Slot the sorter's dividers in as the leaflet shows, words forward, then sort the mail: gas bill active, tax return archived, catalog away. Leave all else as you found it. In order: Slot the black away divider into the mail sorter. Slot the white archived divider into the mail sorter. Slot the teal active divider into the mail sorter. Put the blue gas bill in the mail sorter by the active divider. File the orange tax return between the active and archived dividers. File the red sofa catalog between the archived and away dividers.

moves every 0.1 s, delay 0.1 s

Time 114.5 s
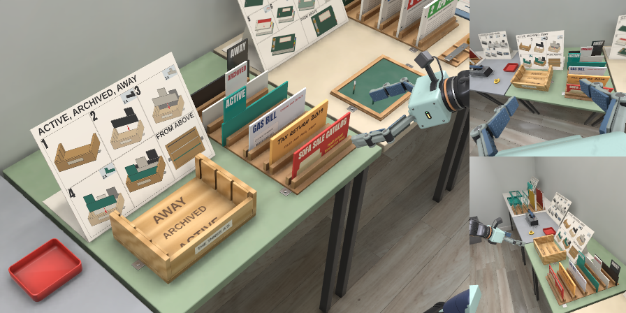C543 R563720518424557532537497593138e686629507

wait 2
B501503501
B503506502
B505509503
B506511504
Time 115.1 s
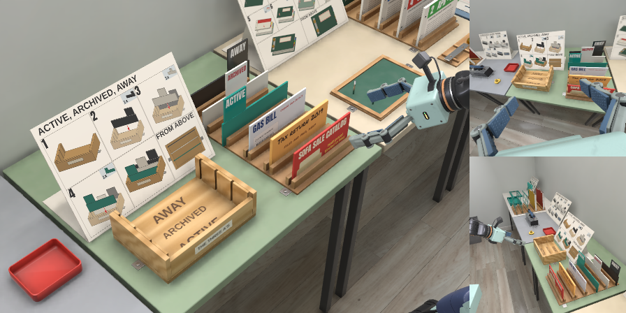C543 R561720517424557531536497593138e685629507

B506514505
B508517505
B509519506
B510521507
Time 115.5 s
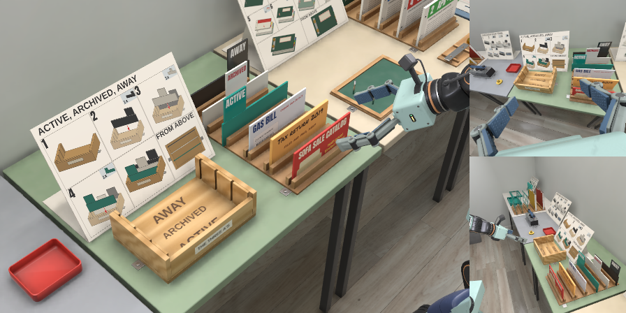C543 R553720515423557530535497594138e678629507

B511524508
B513527509
B514528510
B514530510
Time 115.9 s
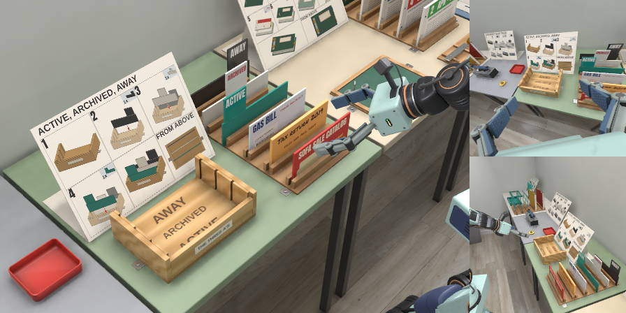C543 R541720511423557528532497595138e667629506

B515532510
B516533511
B517535512
B517537512
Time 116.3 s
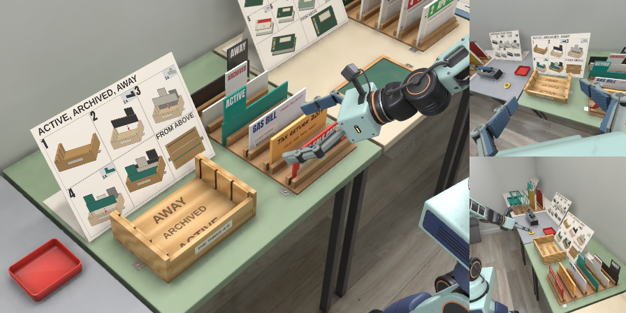C543 R525720505422557526529497596138e651629504

B517537512
B517538513
B518539513
B519539513
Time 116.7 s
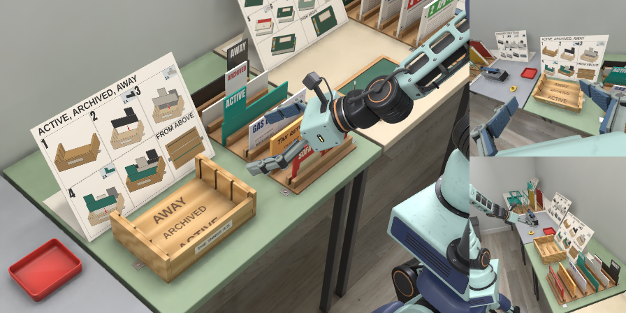C543 R506720498421557523526497597138e633629502

B519539513
B518539513
B518539513
B518539513
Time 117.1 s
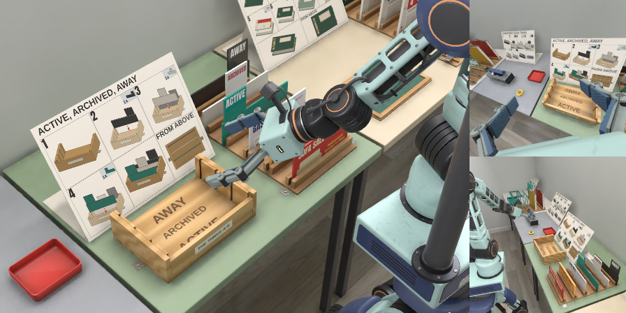C543 R487720489420557520522497598138e613629498

B518539513
B518538513
B518536512
B517535512
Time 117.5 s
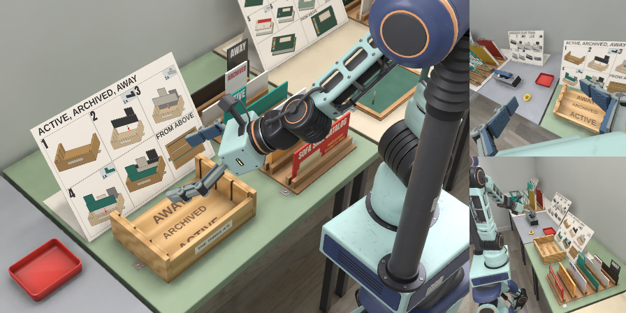C543 R469720480419557516518497598138e595629494

B516534511
B515533511
B515532511
B514529510
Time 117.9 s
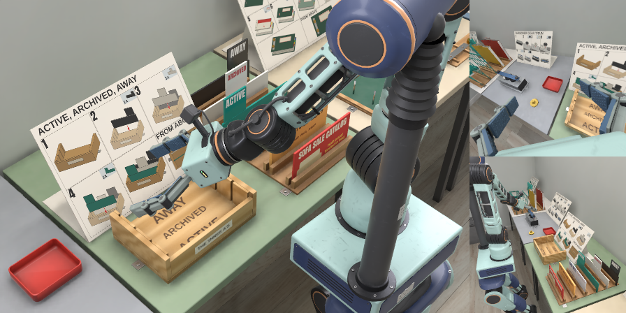C543 R454720471419557514514497599138e578629490

B513527509
B512525508
B511523507
B509520507
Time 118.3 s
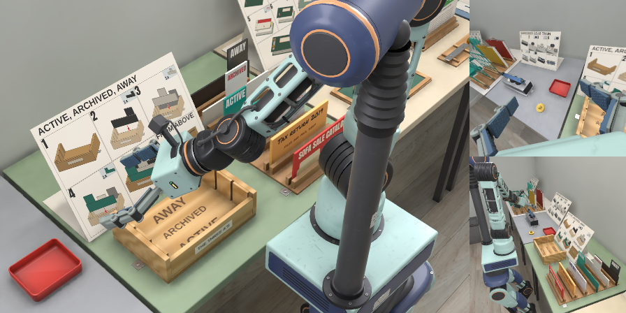C543 R441720464419557511512497599138e565629486

B508518506
B507515505
B507513504
B505510504
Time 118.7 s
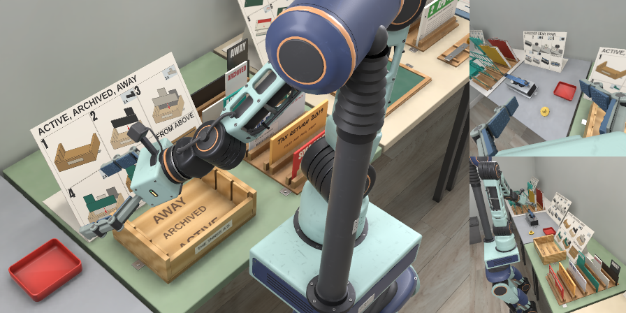C543 R434720460418557510510497599138e556629483

B504507503
B502505501
hold
hold
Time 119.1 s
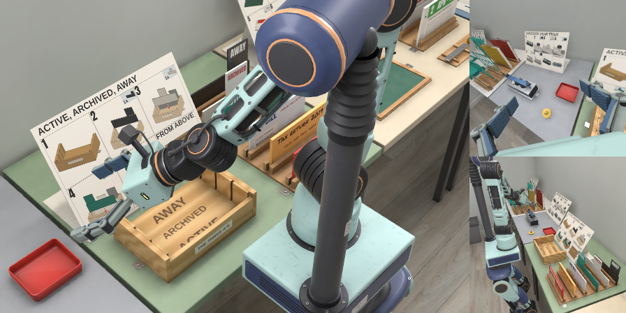C543 R431720458418557509509497600138e552629482

hold
hold
hold
R498498511500500500460
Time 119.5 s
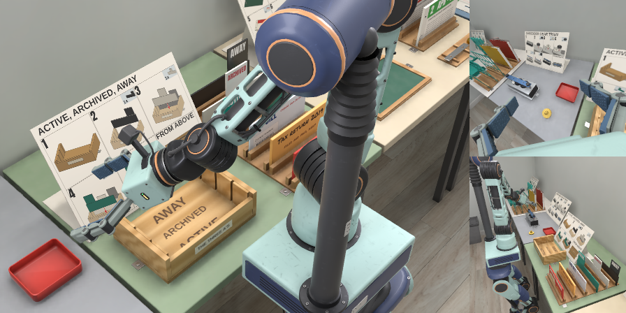C543 R431720458418557509509497600138e552629482

R497495525499501500460
R495492538498502499460
R493490546497503498460
R495490552496505497460
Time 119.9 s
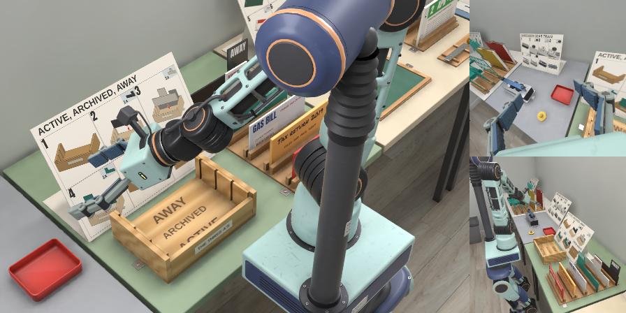C543 R429717470419558510511499599112e556630483

R499491555495507496460
R504493555493508495460e509505525
R507496553492510495460e509507533
R511499554492512494469
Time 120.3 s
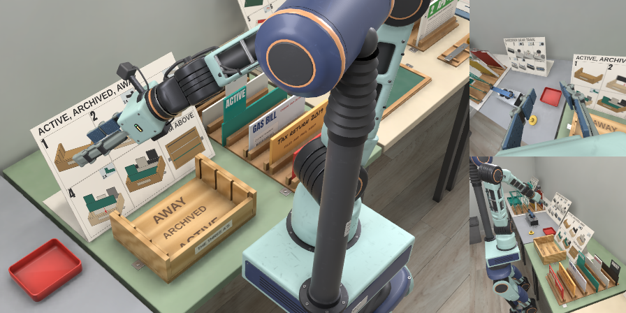C543 R429714494424564512522508597054e561631489

R513501554492513493500
R515502553490515492500
R516503553490517492500
R517504552491518492500
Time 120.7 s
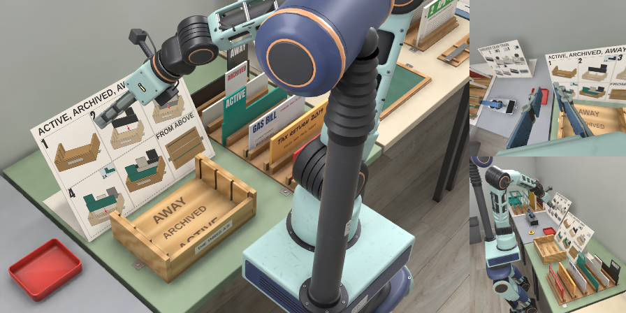C543 R435715517435574516542518589030e564635503

R519505551491519492500
R520506551491521492500
R520506551492522492500
R521507551492523492500e480495496
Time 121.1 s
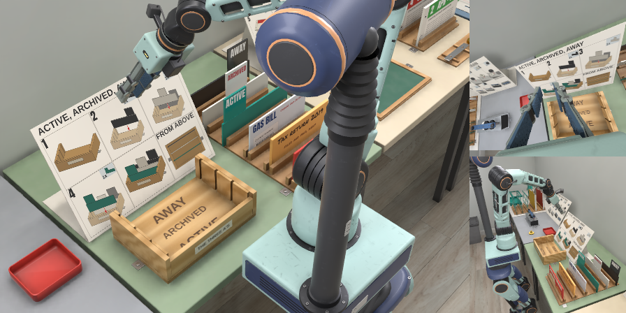C543 R444717540450584521569524569030e562636505

R521507550493523493500e477495497
R522507550494524493500e473495497
R523507549495525492500e472497503
R523508549497525492500
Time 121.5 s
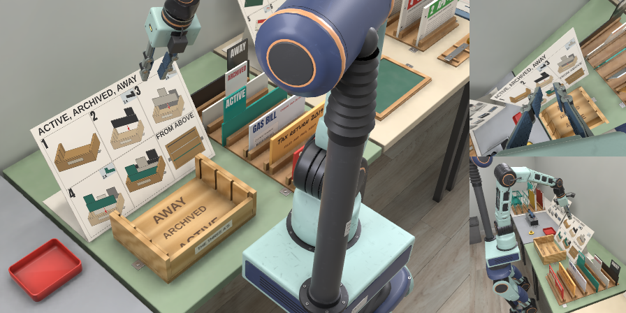C543 R454721562468591525590521538030e553634505

R523509549498525493500
R524509549499525494500
R524510550500525494500
R523511549501524494500e484515529
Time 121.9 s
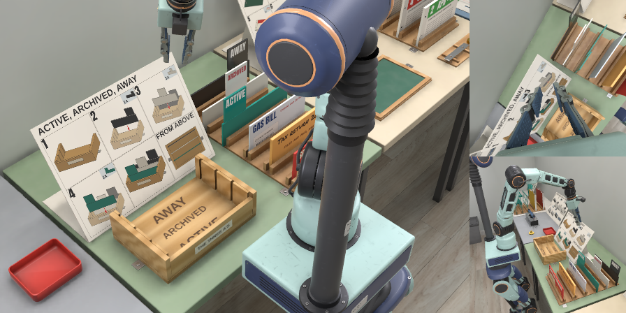C543 R464725583489595529599512501031e544637514

R523511549502523494500e484517529
R523511548502521494500e489522533
R524512549503521495500e493528537
R523514549504520495500e496532538
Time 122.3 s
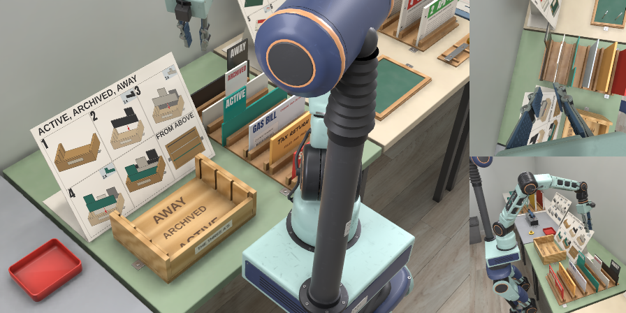C543 R475730604508595531594503467031e538645528

R522514549505518496500e495534537
R521514549505516496500e494536534
R521514549504514496500e490536529
R519516549504512497500e488538527
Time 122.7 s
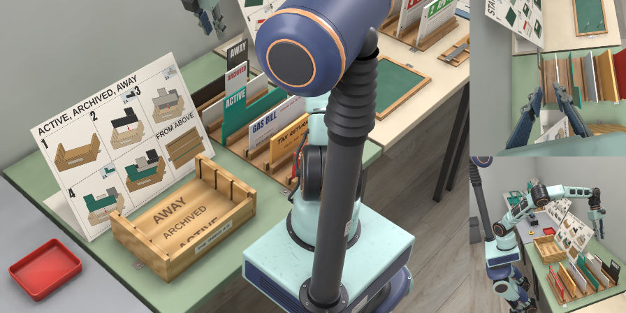C543 R485736626522592531582499443030e536660544

R518518549505510498500e486540525
R515520547504507498500e484543522
R510522542503505499500e479543519
R505526532503503499500
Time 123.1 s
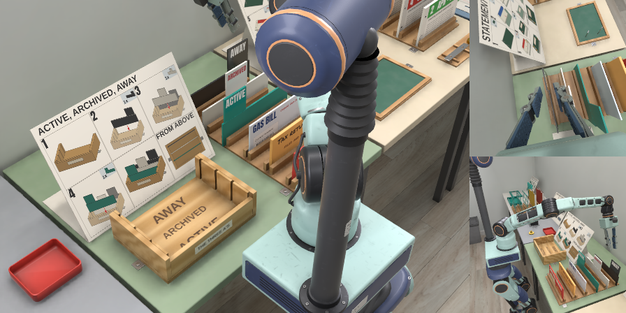C543 R493744646530590531573499432030e529678556

R502526521
R500521511502500500500
R499516504
R499508501
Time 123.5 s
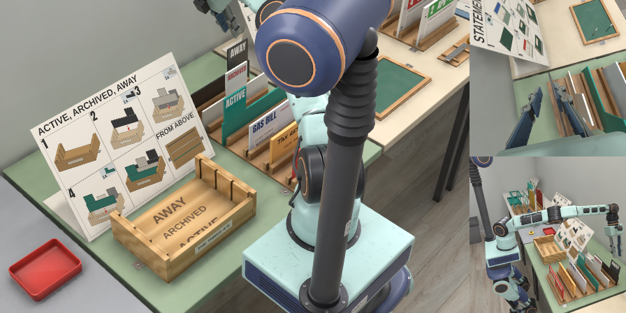C543 R494754654532589532572500430030e522691559

hold
hold
R503500497
R506501495
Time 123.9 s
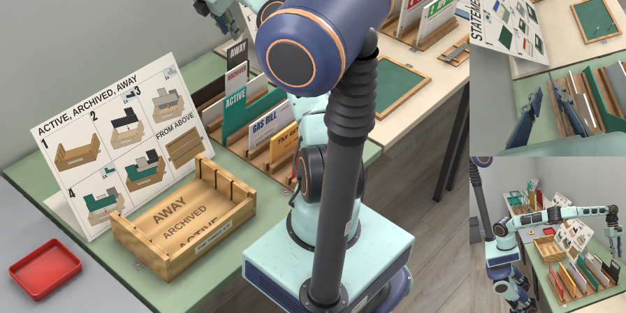C543 R493756654531589533572500430030e523691560

R508508498
R507516503
R505523504
R505524503500499500500
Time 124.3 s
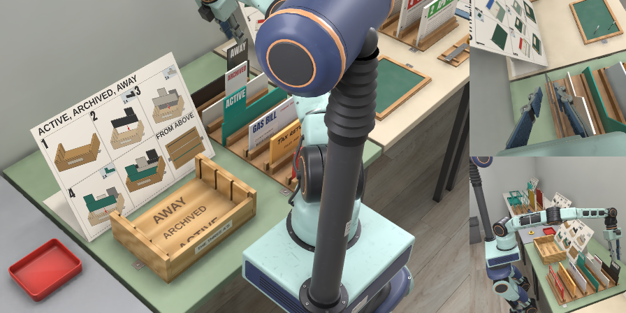C543 R496760654531589533572500431030e527690560

R504525502
R501524501
R499522500
R499517500
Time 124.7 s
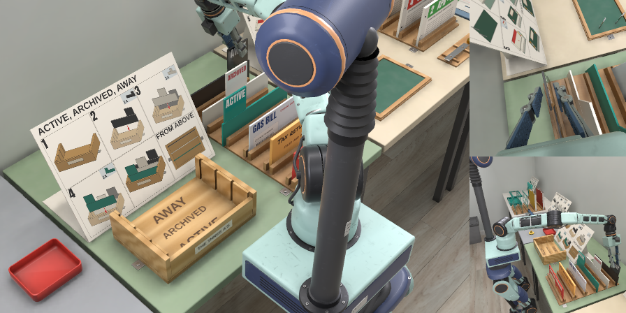C543 R498771654531589533573500431030e529695562

R500509500
R500503500
hold
R500499500500500500470
hold
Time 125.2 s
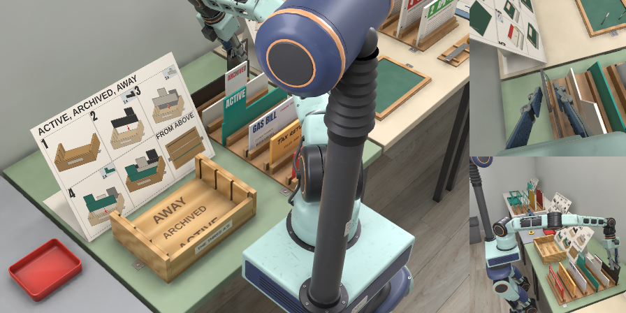C543 R498775654531589533573500431030e529697562

hold
hold
hold
hold
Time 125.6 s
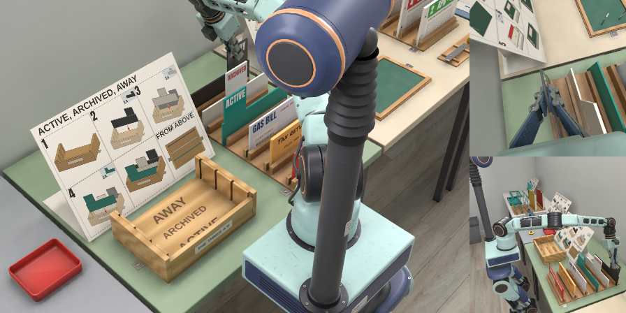C543 R498774654531589533573500431005e529697562

hold
hold
R500490500
R500478500
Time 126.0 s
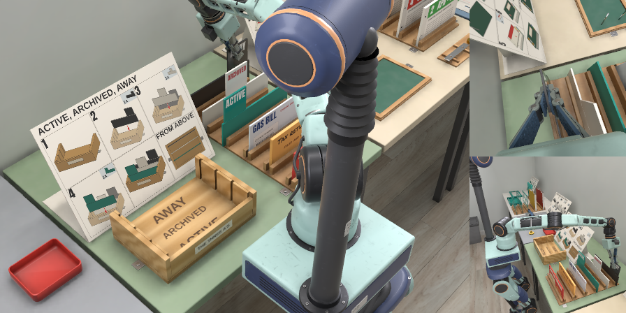C543 R498774654531589533572500431004e529697562

R500468499
R501464499
R503455497
R505449495
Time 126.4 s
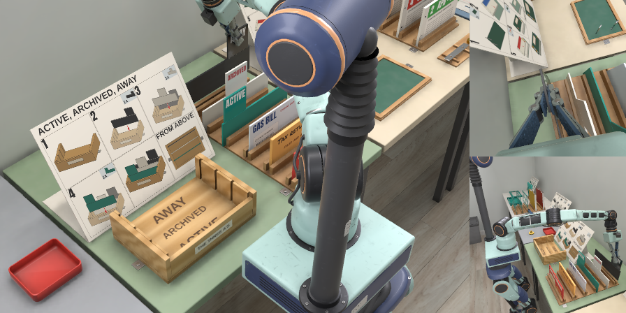C543 R498760654531589533573500431004e529691561

R509448490
R513451486499501499500
R516454478
R515459470e524462481
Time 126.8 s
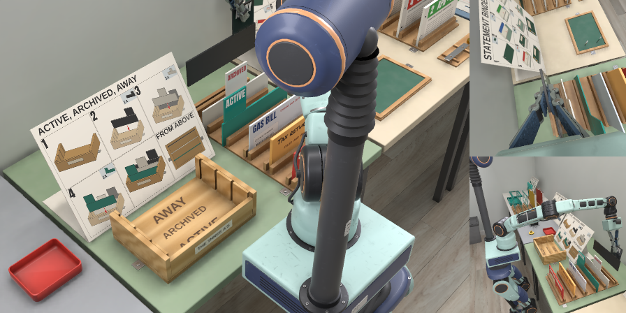C543 R502738649532589533572500431004e532680557

R513468460499500500500e528460477
R509477453498500500500e526463474
R502487449498500499500
R494494447498501499500
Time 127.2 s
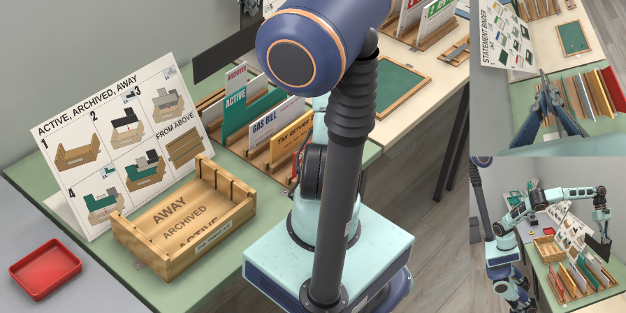C543 R507725631532589533573499431004e544663547

R487500447497501499500
R483503449
R479504450
R475505450498501499500
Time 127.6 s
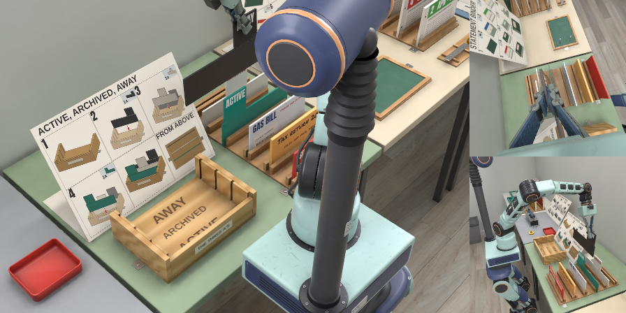C543 R501725609533589532572497431004e548652536

R472507452
R471508454e485492492
R470508455498500500500e482493493
R469509456498500500500e481497496
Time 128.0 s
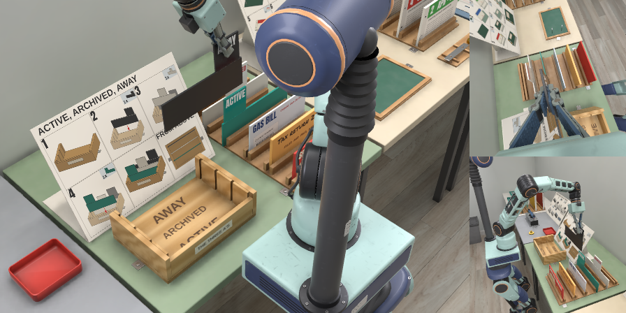C543 R489727588535589531572496431004e544647531

R468511457498500500500e480500499
R469511457e478502501
R469513457e476504502
R470516459498500500500e475506502
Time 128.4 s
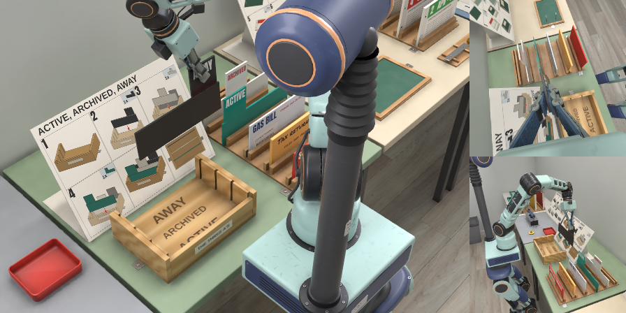C543 R475732569536589530572494431004e535646530

R474520461
R479524465
R486527474
R493527483
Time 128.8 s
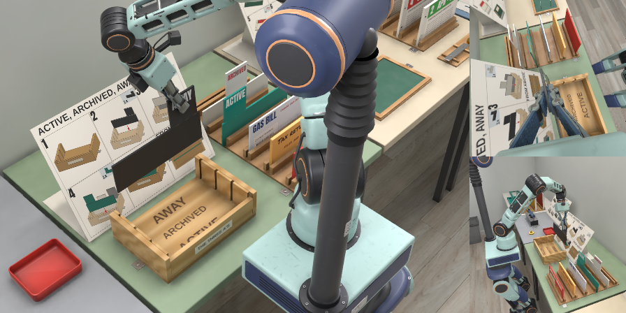C543 R465742553536589529572493431004e523650531

R497522492
R500516498
R500510500
R500506500
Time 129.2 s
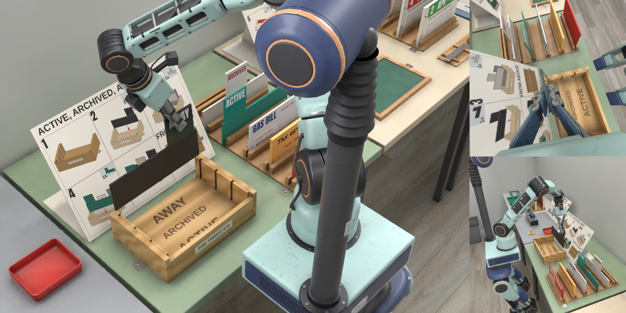C543 R464751550536589528572493431004e519653534

R500503500
hold
hold
hold
R503503500500501500500
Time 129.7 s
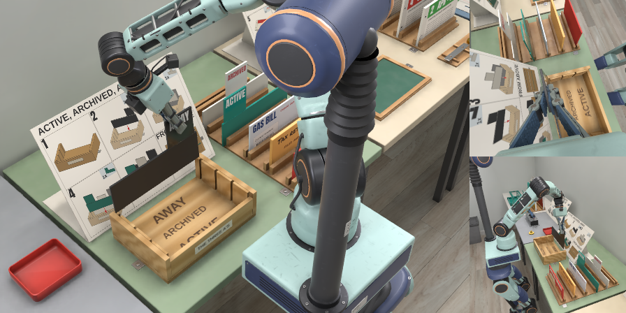C543 R464752550536589528572493431004e519654535

R506505501
R505506501
R501505500
R499504500
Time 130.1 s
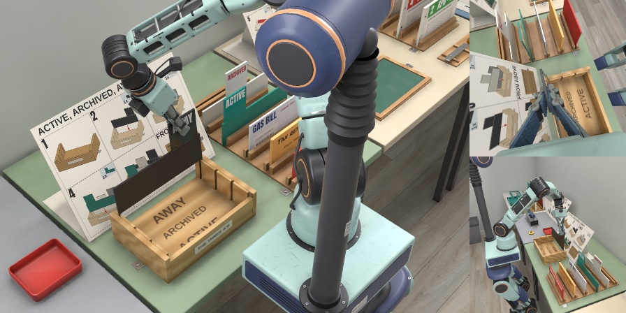C543 R466754550536589528571493430004e520654535

R499502501
R499501502
R498501502
R498501501
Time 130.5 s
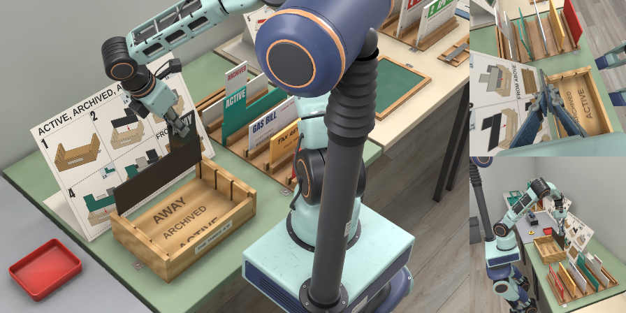C543 R465755550536589528572493431004e519655536

R500501500501501501500
R502503498502501502500
R503503497
R502502498
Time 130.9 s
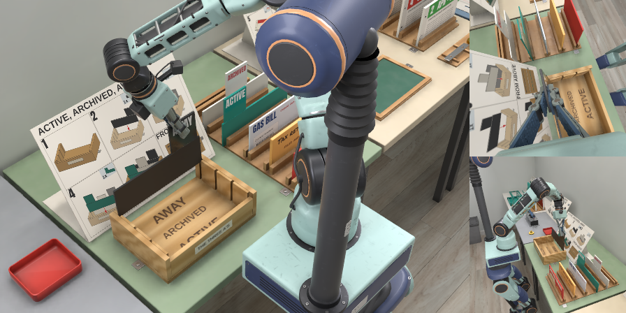C543 R466756550535589529572495430004e519655536

hold
hold
R502510498501500502500
R503520496503500503500e498500500
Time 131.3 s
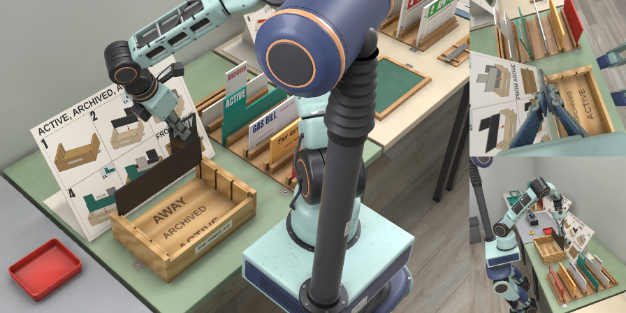C543 R466757550534589529572495430004e520655535

R502526497502500503500e493504502
R501528499
R500525500500500501500
R500518500500500500524e495514511
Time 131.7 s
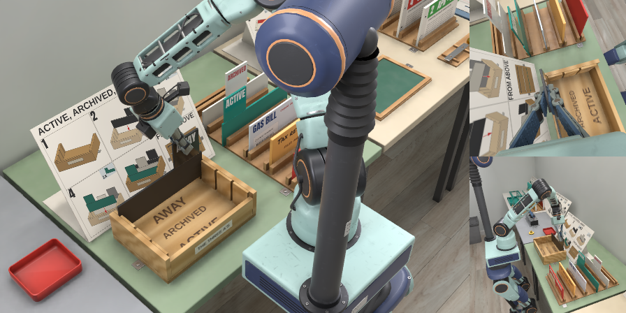C543 R467769549532589532572499430004e517657537

R500509500500500500500e499510509
Re501504504
hold
R500500499
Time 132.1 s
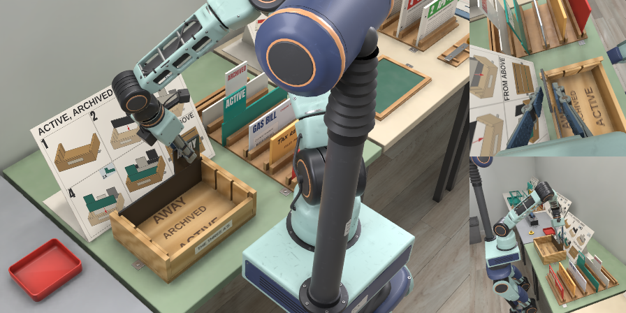C543 R467773549532589532572499430030e516661540

hold
hold
hold
R500488500
R501474501
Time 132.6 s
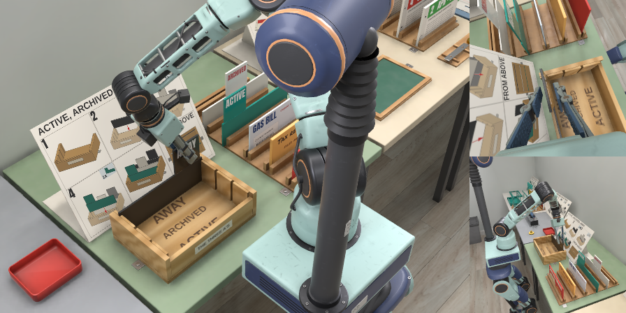C543 R467773548532589532572499430030e516661540

R505463504
R510459510
R517463522500500500500
R522471535
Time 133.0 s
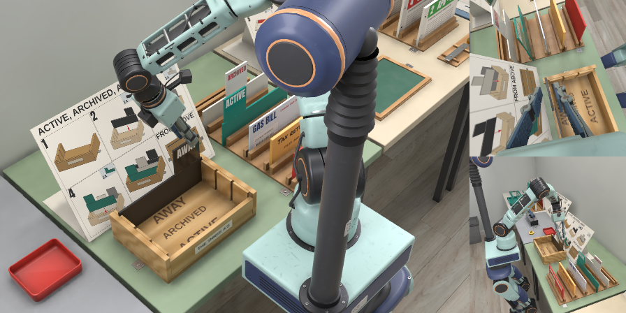C543 R469758550531589532572500431030e524653535

R524480544
R522486547
R520490549500500500500e518501503
R519493551
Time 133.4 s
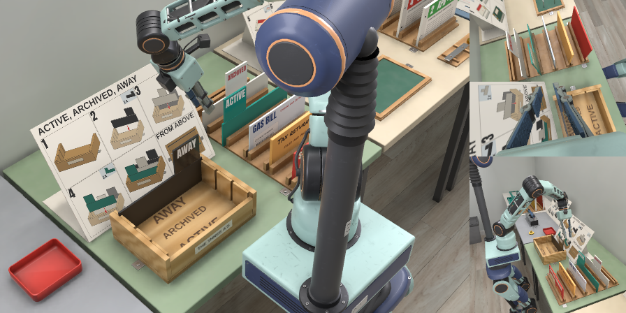C543 R479748568531590532572500431030e537650534

R518495552
R516498552
R515500552
R516503552
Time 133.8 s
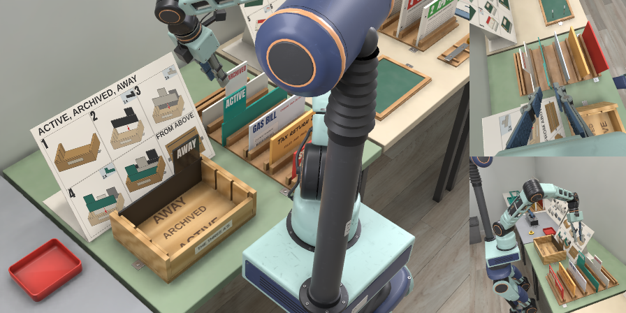C543 R487746591531590531572499430030e542654539

R516506552
R515510551501499501500
R513515548
R512520542
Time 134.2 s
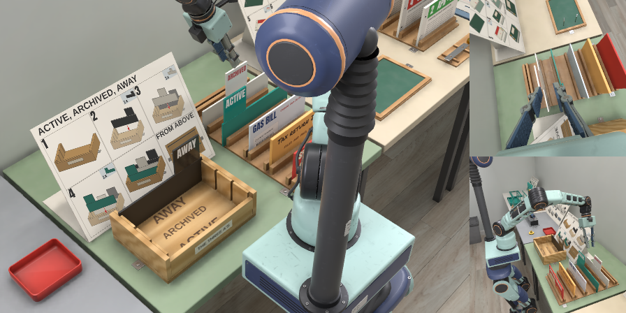C543 R494748614531590531572499431030e544663547

R508525529501500500500
R505526518
R502522508
R500515502
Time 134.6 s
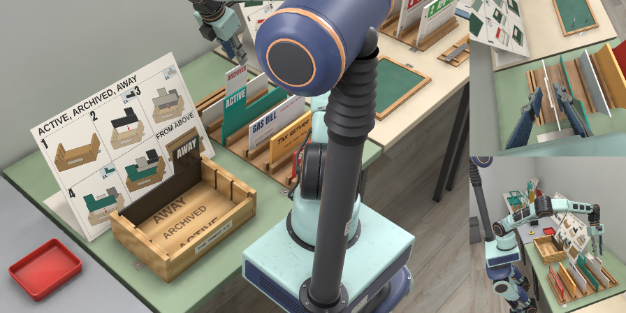C543 R498758627531590530572499430030e544672553

R499508499
hold
hold
hold
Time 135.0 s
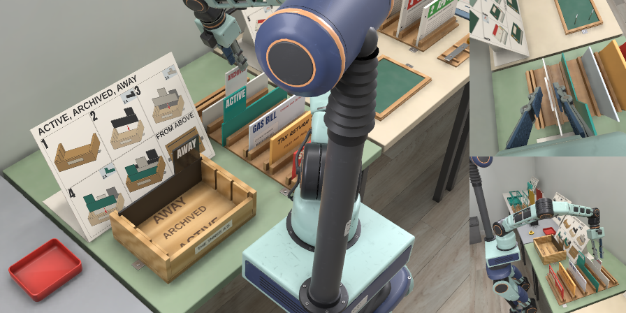C543 R498763628530590531572500431030e544674554

R500507499e498500500
R499515499
R498519499
R500520499
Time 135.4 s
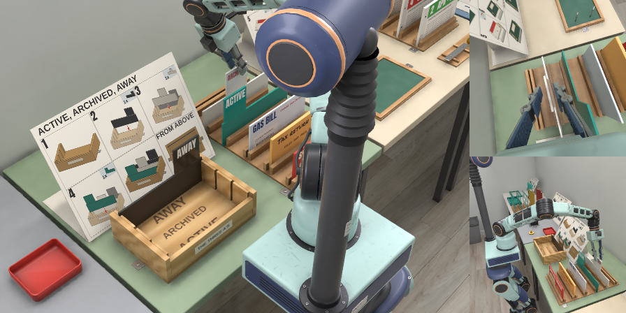C543 R498767627530590531572500431030e543675555

R500518499
R500513500
R500507500
hold
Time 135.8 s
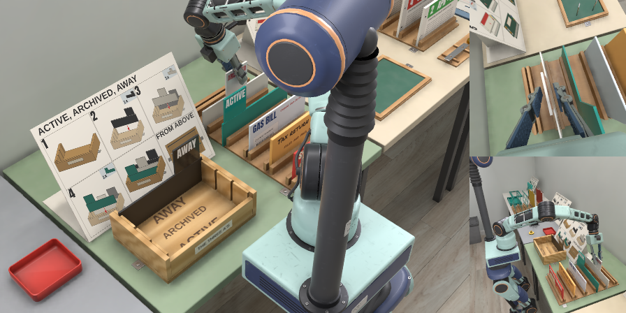C543 R498774627530590531572500431030e543678557

hold
R500500500500500500470
hold
hold
hold
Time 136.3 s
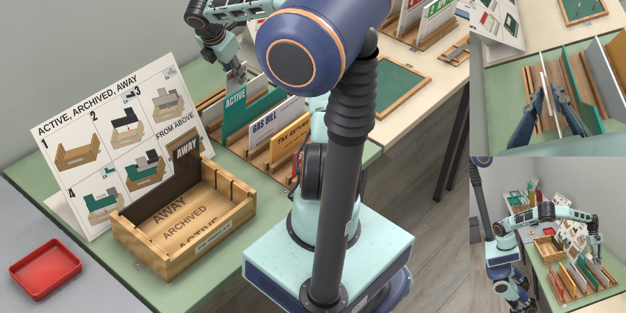C543 R498774627530590531572500431018e543678557

hold
hold
hold
hold
